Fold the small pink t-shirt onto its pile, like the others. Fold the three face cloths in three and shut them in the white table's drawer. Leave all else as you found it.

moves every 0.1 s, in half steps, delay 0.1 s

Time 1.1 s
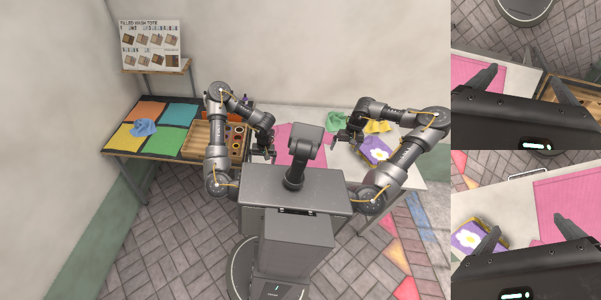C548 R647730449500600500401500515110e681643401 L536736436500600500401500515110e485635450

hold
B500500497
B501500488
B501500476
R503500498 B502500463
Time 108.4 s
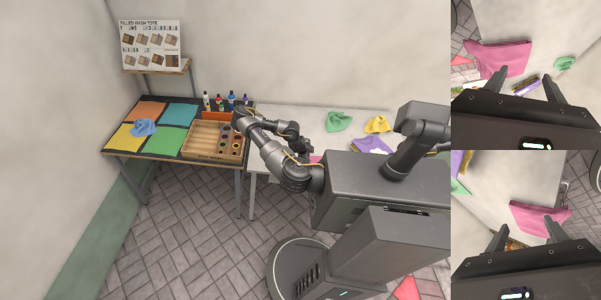C548 R660746433463573558489558419073e751678401 L605737450555573541515443581072e508671446

R495504503533500504500e537652375 L505522497531504489500e431634427
R495502503530500503500 L503518498529504490500e432636410
R497502502529500501500e496650365 L501518497529504490500e441640393
R498502501529500501500e477632376 L498516497529504490500e456636384
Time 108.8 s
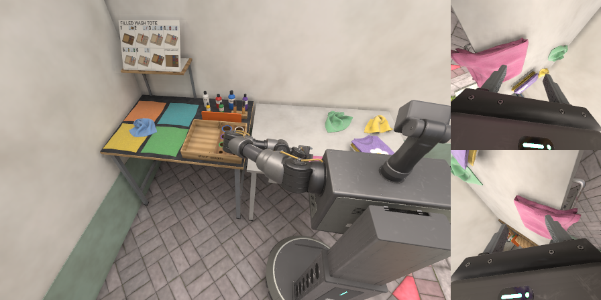C548 R659748433462560571488573432076e755707377 L606742449561559553513427567076e496698430

R500506496531500500504 L497516490529504490504e473632376
R496506486535498500500 L496514481531504489500
R492506479537498499500 L493516469535502488500
R491506473537498496500 L491516461538502489500
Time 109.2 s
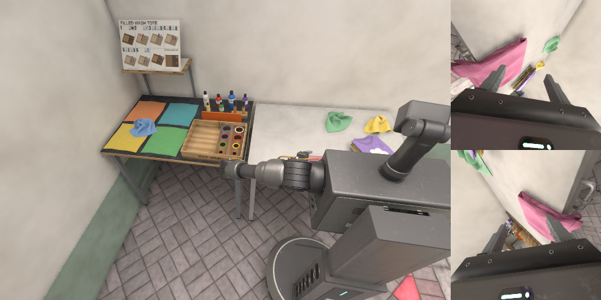C548 R658749430461544581490586449080e748727354 L605746445566544561511414550080e493722405

R488506468539498495503 L490516457538502489503
R486508464536498495500 L493514453536500490500
R485510463534498494500 L495516449533500492500
R486510462529498494500 L496518451528500493500
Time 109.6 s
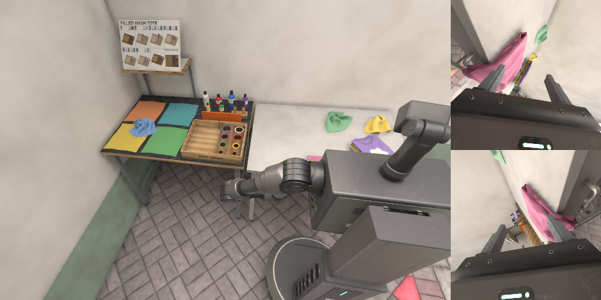C548 R656751423461524589495596472083e741735339 L603749435569524568506404528083e493732385

R485512463526498496500e484512465 L497520453524502493500
R483516464521498497500 L498522454522502494500
R484518465518498499500 L499524456519502496500
R483522464515498498500 L501526455514502496500
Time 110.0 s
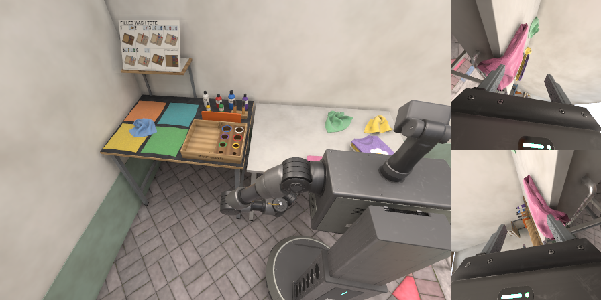C548 R653754415460511591498599487083e738737332 L603754425570511570503401512083e493735375

R483526464513498499500 L502528457514502496500
R485528472511498498500 L504528467512502497500
R486532480508498498500 L507530477508502498500
R489534493506500499500 L507534489506500499500
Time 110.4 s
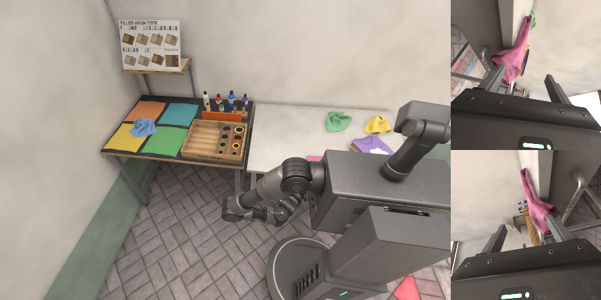C548 R650760409459504591499600496083e734739328 L603760418571503570501400504083e495737369

R493536500504500500500 L507536496504500500500e519516500
R495538503504500500500 L509538499504500500500
R495536503 L508536502
R495530503502500499500 L508532502502500499500
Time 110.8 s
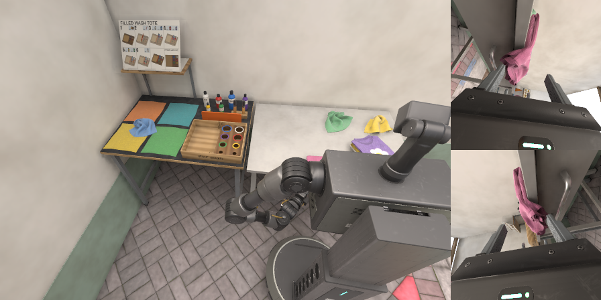C548 R648768410459501591499600499083e731742328 L605768418571501570500400501083e499740369

R497522502502500499500 L505522501
R498512501
L500502500
hold
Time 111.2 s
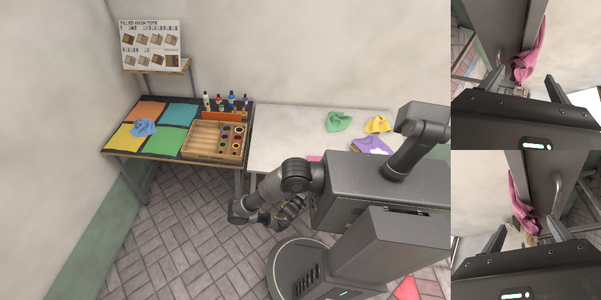C548 R648771410459500591500600500083e729743328 L606771418571500570500400500083e501741368

hold
R501504506 L500504507
R504506514 L499508514
R503508521 L499508522
R504506526 L501508525
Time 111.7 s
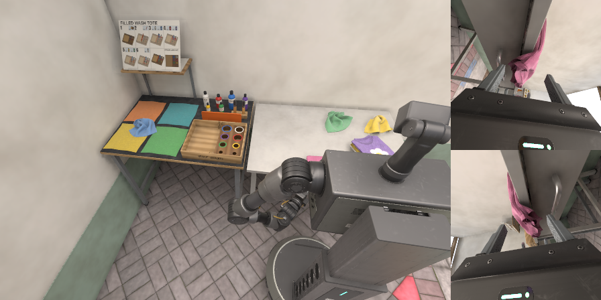C548 R648772412459500591500600500083e729744329 L606772420571500570500400500083e501742370

R500504528 L505504525
R498502527 L512502523
R491500528e492506526 L519500524
R486500532 L523500523
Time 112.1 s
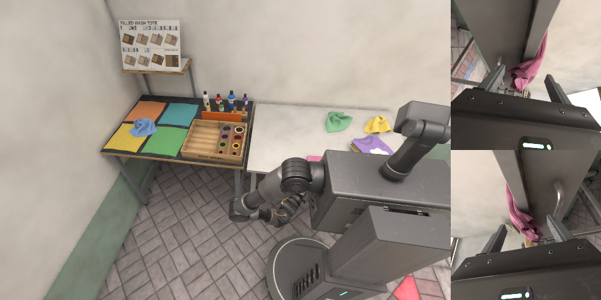C548 R647772418459500591500600500083e728745333 L608773425571500570500400500083e504743373

R483500531 L526500524
R485500525 L524500521
R488498519 L518500515
R492498514 L514500508
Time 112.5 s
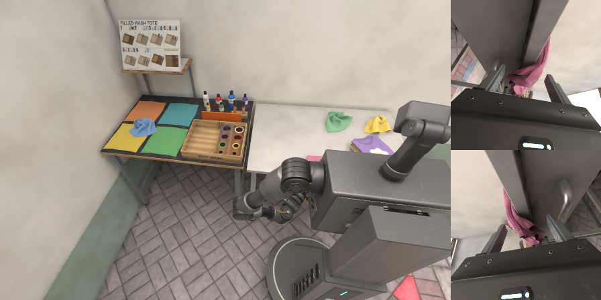C548 R644772424459500591500600500083e725746337 L613773430571500570500400500083e508745375

R495500508
L503500501
hold
hold
R501498497500500500497 L499496498500500500497
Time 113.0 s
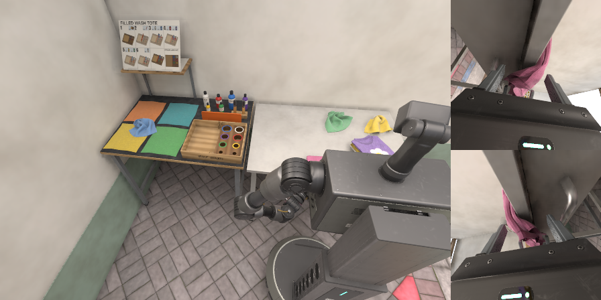C548 R644772425459500591500600500083e724747338 L614773430571500570500400500083e508745375

R500494496500500500491 L498492497500500500491
R499490494 L499490494
R499488494500500500492 L500488493500500500491
R499486491 L500486493
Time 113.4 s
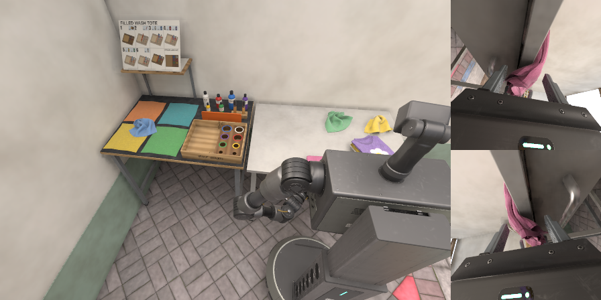C548 R644770424459500591500600500066e725746338 L613771429571500570500400500066e507745375

R499486491500500500491 L499484494500500500491
R499486494 L499486494
R498488497500500500490 L499488494502500499491
R498488497 L499488494
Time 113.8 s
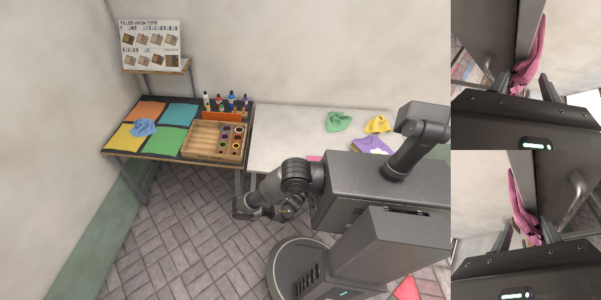C548 R643768422459500591500600500047e726746337 L613768428571500570500400500048e506744374

R500488496500500500495 L500488496500500500494
R500490496 L501490497
R501492497 L501492497
R501496502 L499496503
